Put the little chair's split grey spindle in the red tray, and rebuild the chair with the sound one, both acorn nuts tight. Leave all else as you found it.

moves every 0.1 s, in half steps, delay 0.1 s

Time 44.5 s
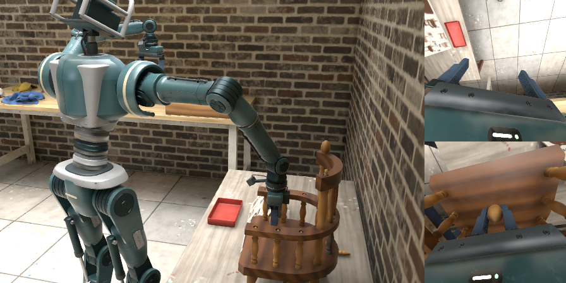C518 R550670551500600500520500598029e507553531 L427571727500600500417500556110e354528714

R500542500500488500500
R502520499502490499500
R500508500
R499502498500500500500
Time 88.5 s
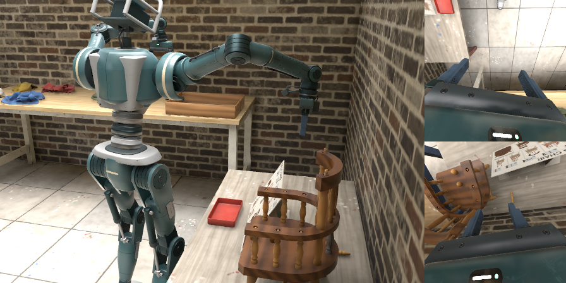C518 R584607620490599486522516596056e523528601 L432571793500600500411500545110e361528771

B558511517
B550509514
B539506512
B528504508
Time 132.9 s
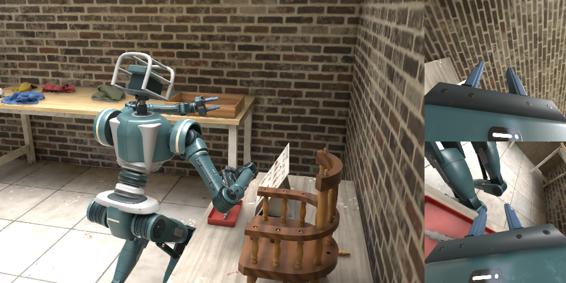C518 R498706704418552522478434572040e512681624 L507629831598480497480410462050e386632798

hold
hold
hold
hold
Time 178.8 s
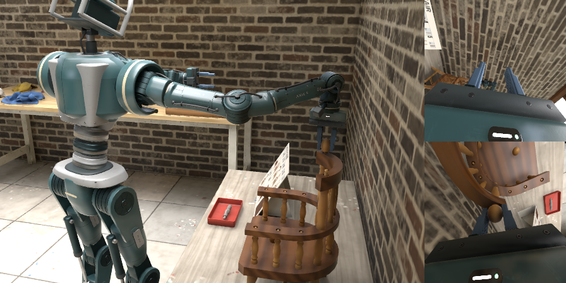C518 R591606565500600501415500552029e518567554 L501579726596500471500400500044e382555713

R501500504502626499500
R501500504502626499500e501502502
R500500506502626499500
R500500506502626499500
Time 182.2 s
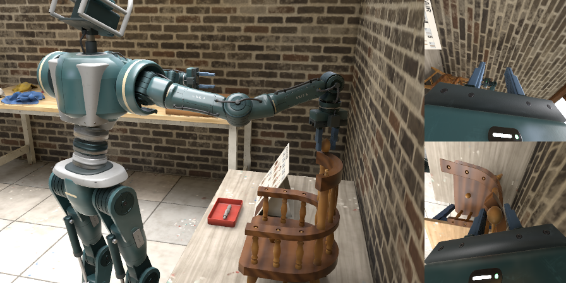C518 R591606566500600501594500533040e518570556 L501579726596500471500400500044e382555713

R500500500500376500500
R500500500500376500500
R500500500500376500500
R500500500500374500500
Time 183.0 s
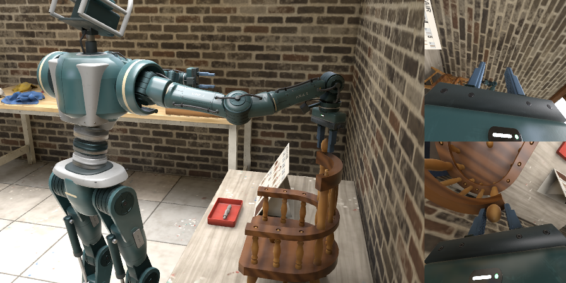C518 R591606566500600501437499578040e518568554 L501579726596500471500400500044e382555713

R500500500500376500500
R500500500500376500500
R500500500500374500500
R500500500500374500500
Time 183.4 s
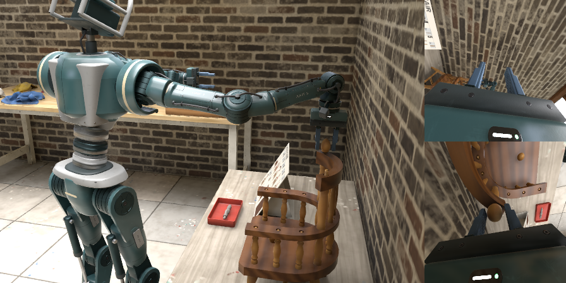C518 R591606566500600501401500511040e518567554 L501579726596500471500400500044e382555713

R500500500500376500500
R500500500502376499500
R500500500502374499500
R499500498499382498500
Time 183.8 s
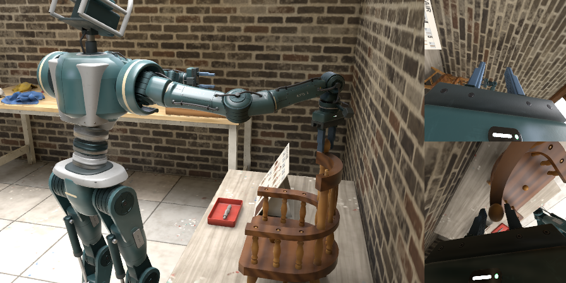C518 R591606566500600502429501429040e518566553 L501579726596500471500400500044e382555713

R500500500499424498500
R502500499500470500500
hold
hold
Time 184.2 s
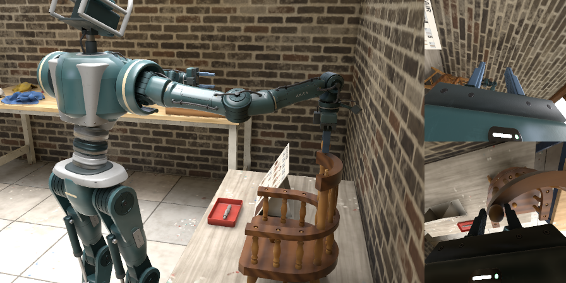C518 R591606566500600501479501402040e518566552 L501579726596500471500400500044e382555713

R500502500500502500460
hold
R500500500
hold
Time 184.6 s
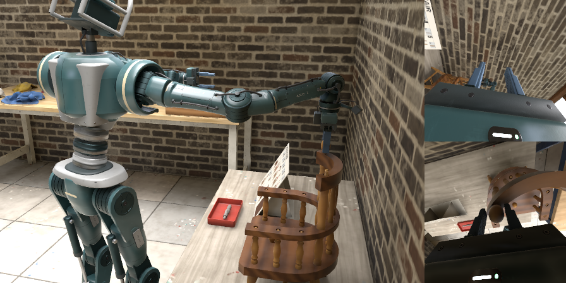C518 R591606566500600502478502402040e518566553 L501579726596500471500400500044e382555713

hold
hold
hold
hold
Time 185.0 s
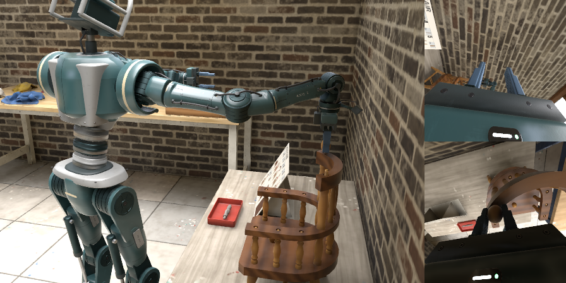C518 R591606565500600501478501402029e518566553 L501579726596500471500400500044e382555713

R501500504500508500500
R501500504500548500500e500496500
R500500506500594500500
R500500506500620500500
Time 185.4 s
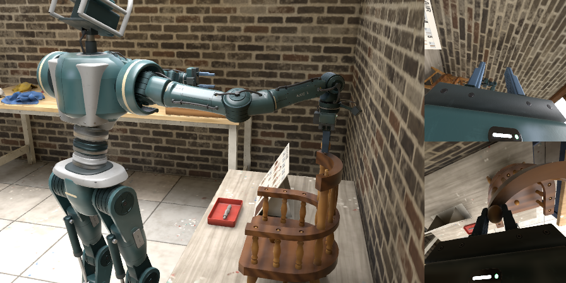C518 R591606565500600501457501410029e518566553 L501578726596500471500400500044e382555713

R500500506500626500500
R500500506500626500500
R500500506500626500500
R500500506500628500500
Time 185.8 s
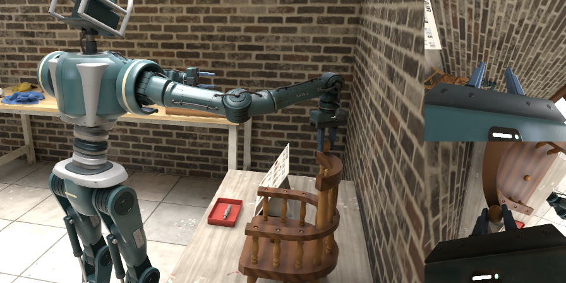C518 R590606565500600501401500487029e518566553 L501579726596500471500400500044e382555713

R500500506502628499500
R500498506502626499500
R500498506502626499500
R501498507502626499500
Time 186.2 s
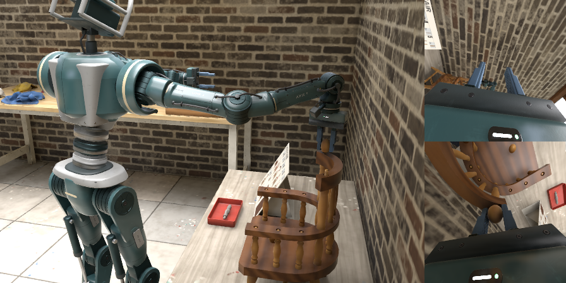C518 R590606565500600501421500561029e518567553 L501579726596500471500400500044e382555713

R501498507500626500500
R500498506502626499500e503502503
R500498506502628499500
R500498506502626499500
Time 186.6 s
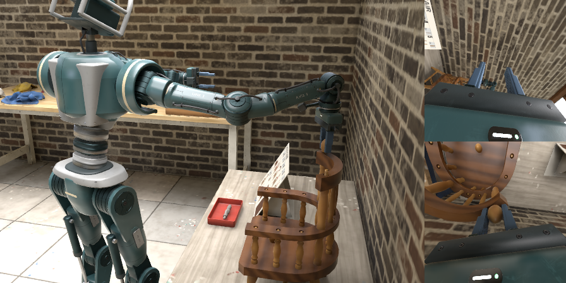C518 R590606565500600501499499600029e518568554 L501578726596500471500400500044e382555713

R501498507503626500500
R501498507503626500500
R501498507502626499500
R501498507502626499500e501504502
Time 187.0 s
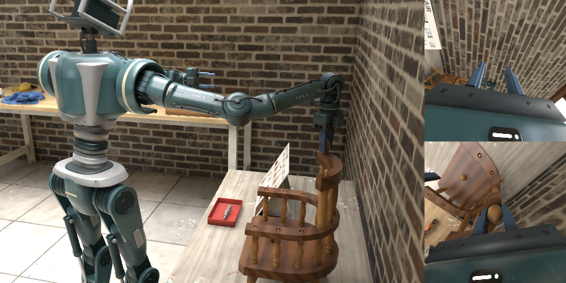C518 R590606565500600501578500563029e518570556 L501579726596500471500400500044e382555713

R501498507502626499500
R501498507502626499500
R501498507502626499500
R501498507502626499500
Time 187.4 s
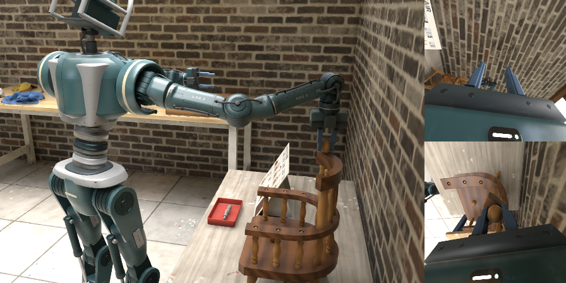C518 R590607565500600501595500468029e518571557 L501578726596500471500400500044e382555713

R501498507502618499500
R501498507502578499500
hold
hold
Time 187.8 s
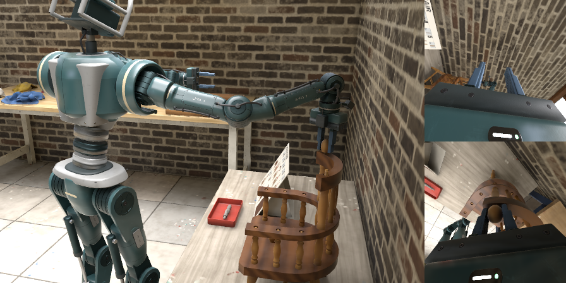C518 R590607565500600501563501422029e519572558 L501579726596500471500400500044e382555713

hold
R498500501500500500500
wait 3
R500500500
hold
hold
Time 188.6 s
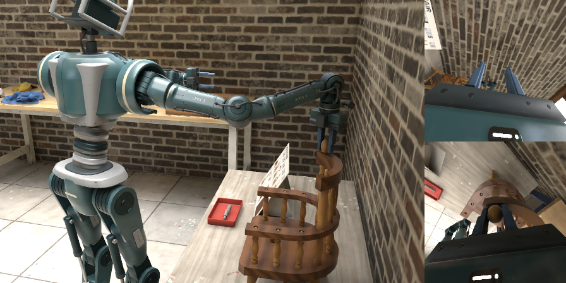C518 R590607565500600501563501422029e519572558 L501579726596500471500400500044e382555713

hold
R500498503500450500511
R500498506502400499500
R501498504502376499500
R501498502500376500500
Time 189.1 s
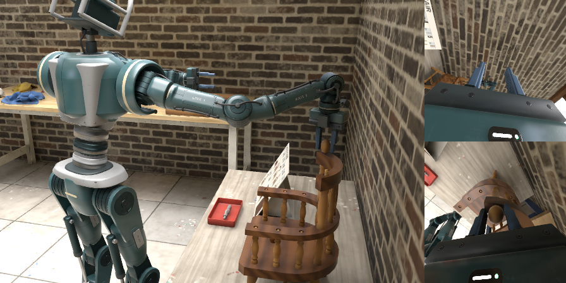C518 R590606566500600502590501457040e518572557 L501579726596500471500400500044e382555713

R500500500500376500500
R500500500500376500500
R500500500500374500500
R500500500500374500500
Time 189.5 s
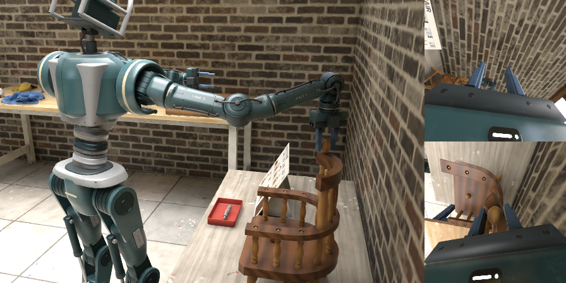C518 R591606566500600501590500544040e518570556 L501579726596500471500400500044e382555713

R499500498500376500500
R499500498500374500500
R500500500500374500500
R500500500500374500500
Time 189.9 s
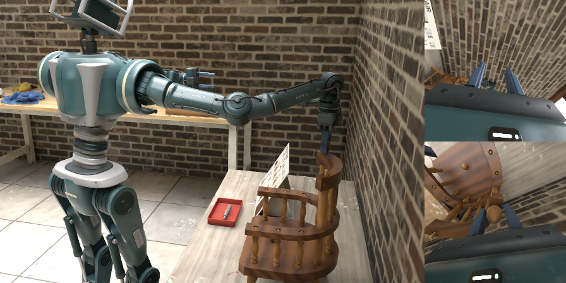C518 R590606566500600501522499598040e518569555 L501579726596500471500400500044e382555713

R500500500500374500500
R502500499500376500500
R500500500500376500500
R500500500500374500500
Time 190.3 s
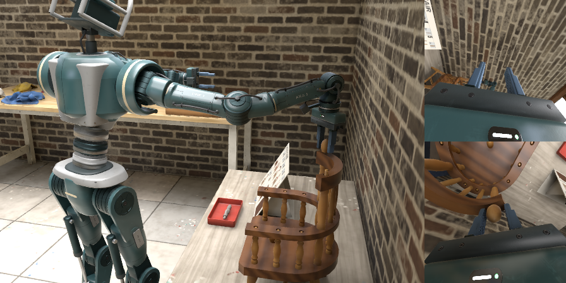C518 R591606566500600501447499585040e518568554 L501579726596500471500400500044e382555713

R500500500500374500500
R500500500500376500500
R500500500500374500500
R500500500500374500500
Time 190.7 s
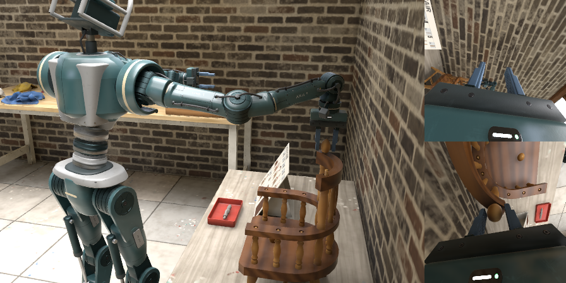C518 R590606566500600501401500511040e518567554 L501579726596500471500400500044e382555713

R500500500502374499500
R500500500502376499500
R502500499500374500500
R500500500500382500500
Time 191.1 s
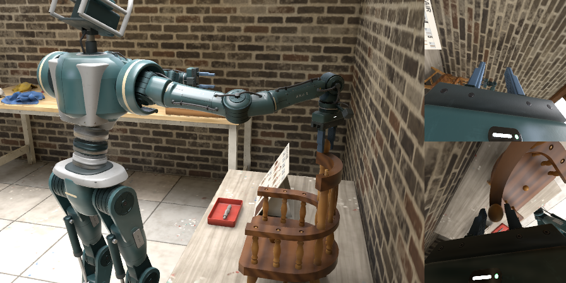C518 R590606566500600502429501429040e518566552 L501579726596500471500400500044e382555713

R500500500500424500500
R500500500
R500500500500496500500
hold
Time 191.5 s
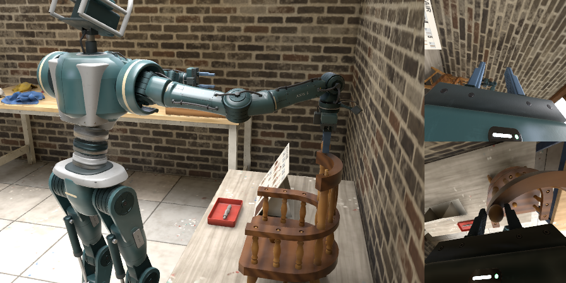C518 R591606566500600502478502402040e518566553 L501579726596500471500400500044e382555713

R500500500500500500460
hold
hold
hold
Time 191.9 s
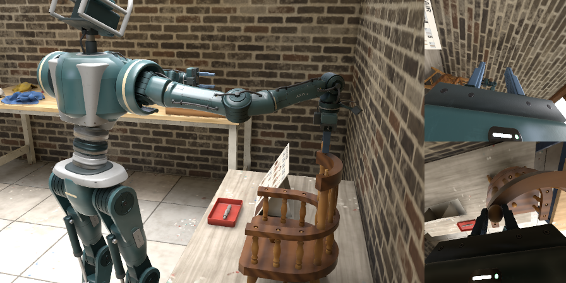C518 R590606565500600501478501402030e518566553 L501579726596500471500400500044e382555713

R501500504500508500500
R501500504500550500500e497494497
R501500504500596500500
R501500504500620500500
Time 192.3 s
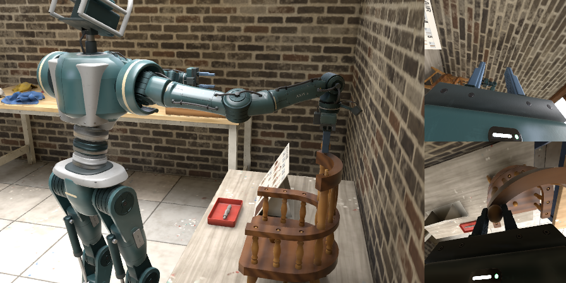C518 R590606565500600501466501406029e518566552 L501578726596500471500400500044e382555713

R501500504500624500500
R501500504500626500500
R501500504500626500500
R501500504500626500500
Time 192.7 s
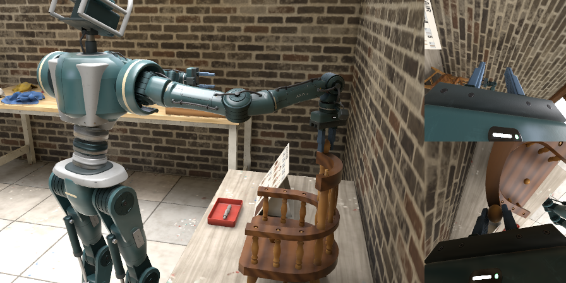C518 R590606565500600501406500466029e518566553 L501579726596500471500400500044e382555713

R501500504500626500500
R501500504500626500500
R501500504500628500500
R501500504500626500500
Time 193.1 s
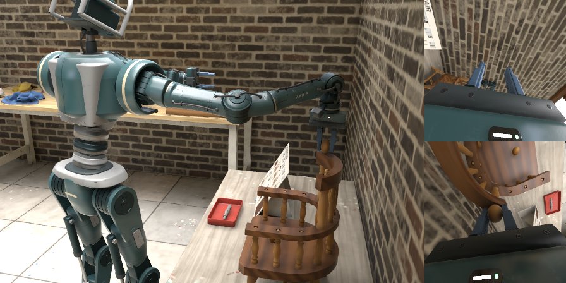C518 R591606565500600501415500552029e518567553 L501579726596500471500400500044e382555713

R500500506500626500500
R500498506502626499500
R500498506502626499500
R500498506502626499500
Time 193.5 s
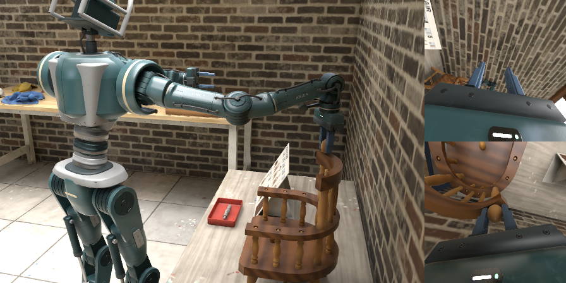C518 R591607565500600501488499599029e518568554 L501579726596500471500400500044e382555713

R500498506502628499500
R500498506503626500500
R500498506503626500500e502502506
R500498506500628500500
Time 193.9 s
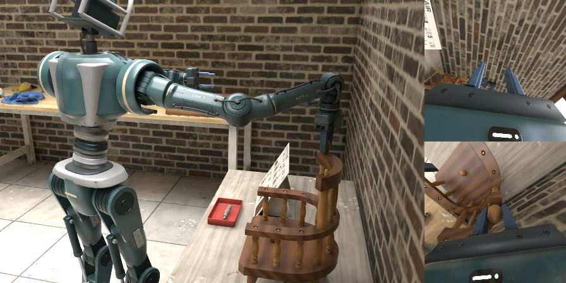C518 R591607565500600501578499563029e518570556 L501579726596500471500400500044e382555713

R501498507502626499500
R501498507502626499500
R501498507502626499500
R501498507502626499500
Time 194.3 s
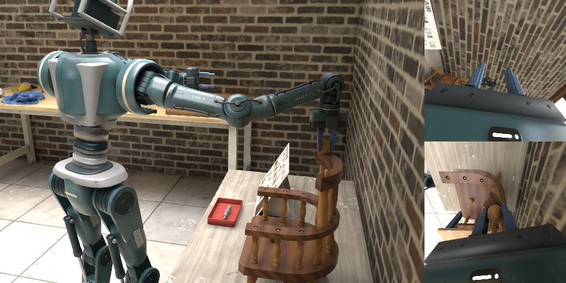C518 R590607565500600501598500479029e518572557 L501579726596500471500400500044e382555713

R501498507502618499500
R501498507502578499500
hold
R501498507502506499500
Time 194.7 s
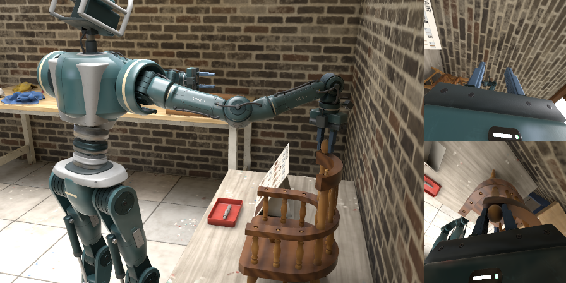C518 R590607565500600501565501424029e519573559 L501579726596500471500400500044e382555713

hold
hold
R498500501500500500500
hold
hold
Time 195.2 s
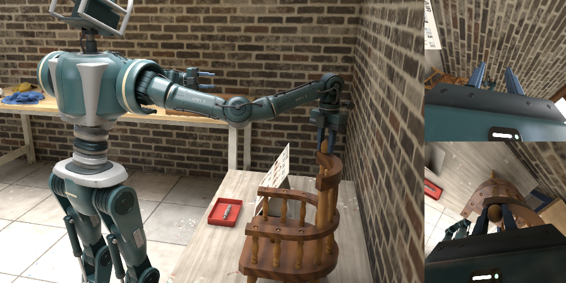C518 R590607565500600501562501422029e519573559 L501579726596500471500400500044e382555713

R500500503
R500500500
hold
hold
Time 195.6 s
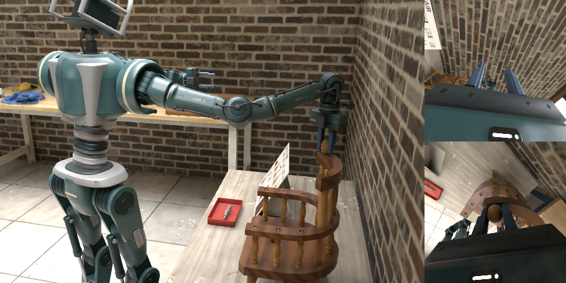C518 R590607565500600501563501422029e519573559 L501579726596500471500400500044e382555713

hold
R500500500500492500511
R501498504502450499500
R501498507502404499500
R501498504500380500500
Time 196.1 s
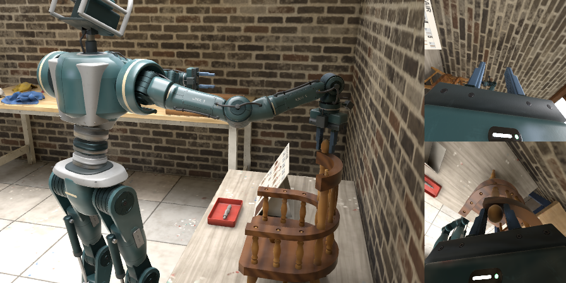C518 R590607565500600501572501431040e519572559 L501579726596500471500400500044e382555713

R501500502500376500500
R500500500500374500500
R499500498500374500500
R500500500500374500500
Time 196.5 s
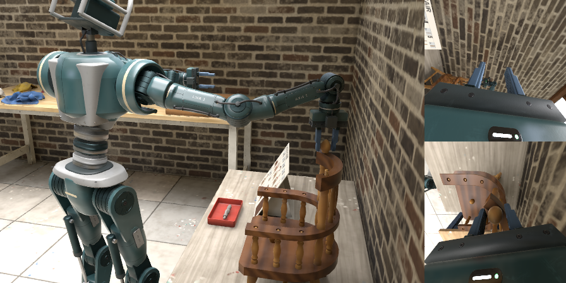C518 R591607566500600501599500511040e518571557 L501579726596500471500400500044e382555713

R500500500500374500500
R500500500500374500500
R499500498500376500500
R500500500500376500500
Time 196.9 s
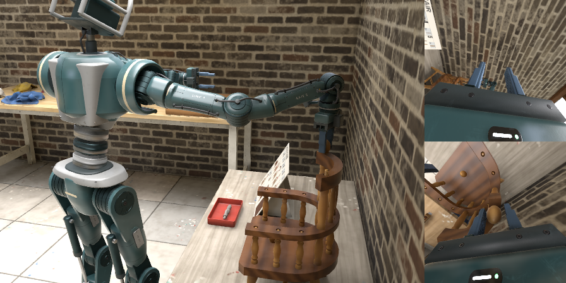C518 R590607566500600501552499585040e518570556 L501579726596500471500400500044e382555713

R500500500500374500500
R500500500500374500500
R500498500500374500500
R500500500500374500500
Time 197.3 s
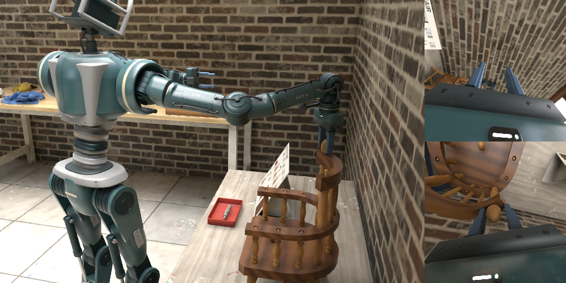C518 R590607566500600501467499594040e518569554 L501579726596500471500400500044e382555713

R500500500500376500500
R500500500500376500500
R502500499500374500500
R500500500500374500500
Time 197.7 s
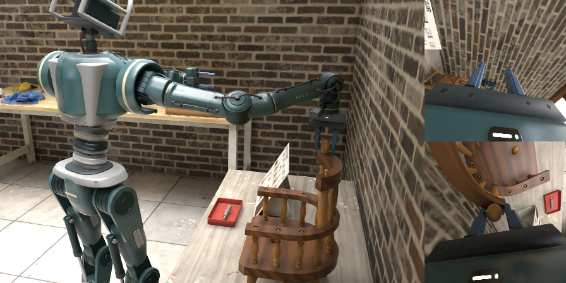C518 R590607566500600501405500533040e518568554 L501579726596500471500400500044e382555713

R500500500500374500500
R500500500500376500500
R500500500500376500500
R500500500500374500500
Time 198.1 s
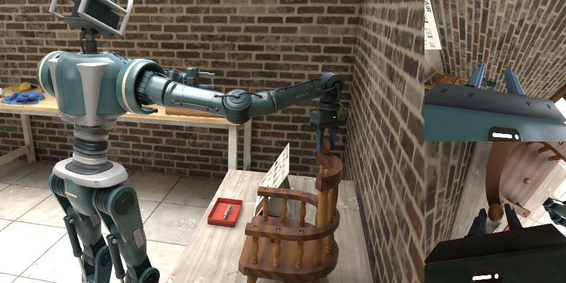C518 R590607566500600501422501437040e518567553 L501579726596500471500400500044e382555713

R502500499500382500500
R500500500500424500500
hold
R500500500500496500500
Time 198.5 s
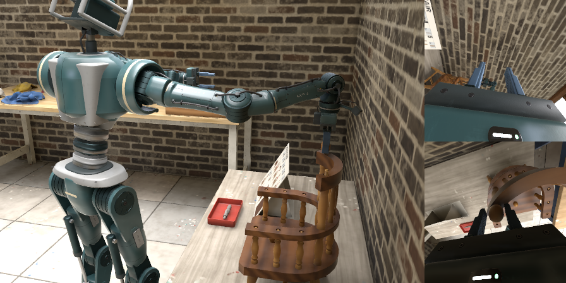C518 R590607566500600501478501402040e518566553 L501579726596500471500400500044e382555713

hold
hold
R500500500500500500460
hold
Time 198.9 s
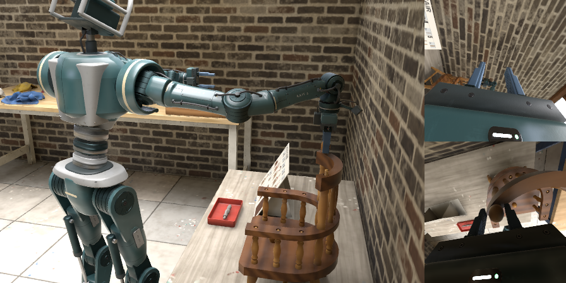C518 R591607566500600501478501402039e518566553 L501579726596500471500400500044e382555713

hold
R500500503502500499500
R501500504502508499500
R501500504500550500500
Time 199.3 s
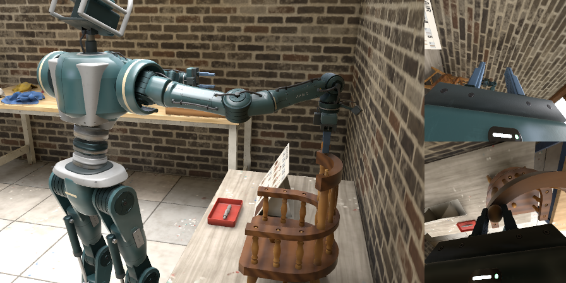C518 R590607565500600501478501402029e518566553 L501579726596500471500400500044e382555713

R501500504500596500500e497498500
R501500504502620499500
R501500504502624499500
R501500504502626499500
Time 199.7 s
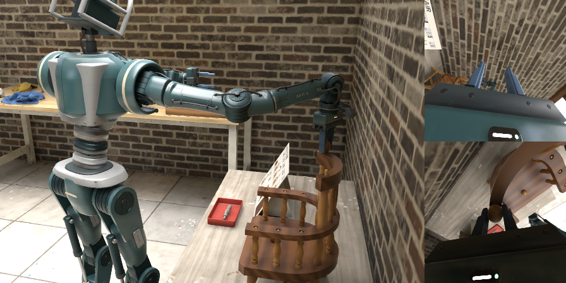C518 R590607565500600501423501437029e518566552 L501579726596500471500400500044e382555713

R501500504502626499500
R501500504502626499500
R501500504502628499500
R501500504500626500500
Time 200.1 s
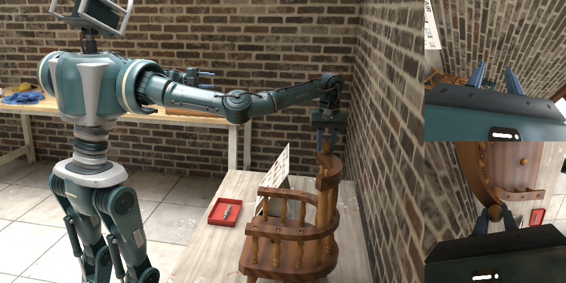C518 R590607565500600501402500521029e518567553 L501579726596500471500400500044e382555713

R501500504500626500500
R501500504502626499500
R500500506502626499500
R500500506502626499500
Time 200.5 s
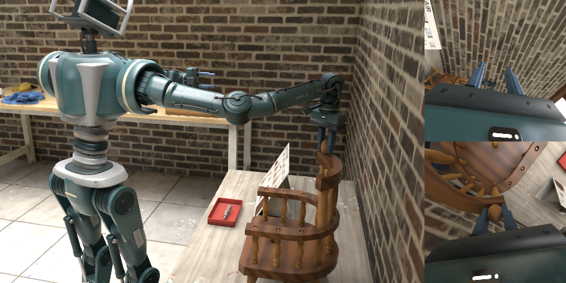C518 R591607565500600501456499590029e518568554 L501579726596500471500400500044e382555713

R500500506500626500500
R500500506500626500500
R500500506500626500500e501502504
R500500506502626499500
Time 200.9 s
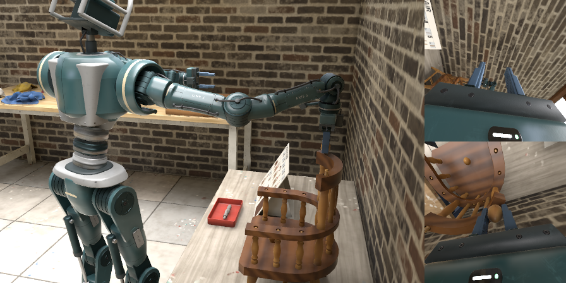C518 R591607565500600501552499585029e518570555 L501579726596500471500400500044e382555713

R500500506502626499500
R500498506500626500500
R501498507502626499500
R501498507502626499500
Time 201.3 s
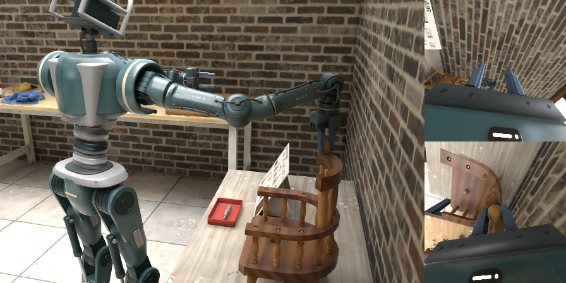C518 R590607565500600501597500523029e518571556 L501579726596500471500400500044e382555713

R501498507502626499500
R501498507502626499500
R501498507502620499500
R501498507502576499500
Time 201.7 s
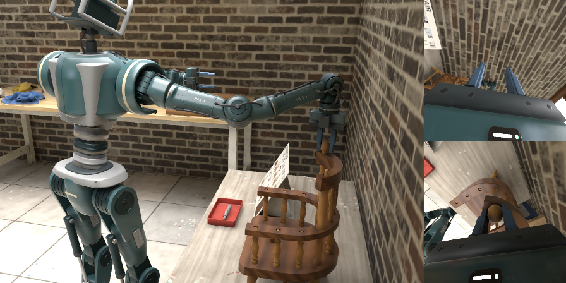C518 R590607565500600501572501431029e519573559 L501579726596500471500400500044e382555713

R501498507502530499500
hold
hold
R498500501500500500500
hold
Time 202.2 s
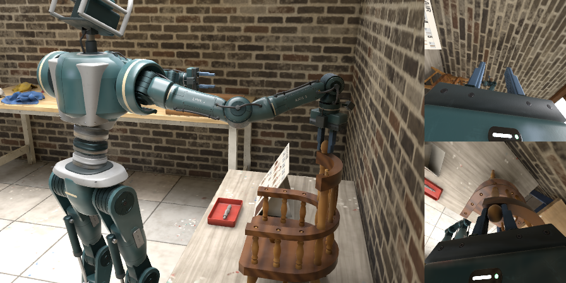C518 R590607565500600501563501422029e519573560 L501579726596500471500400500044e382555713

hold
hold
R500500500
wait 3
R500500500500492500511
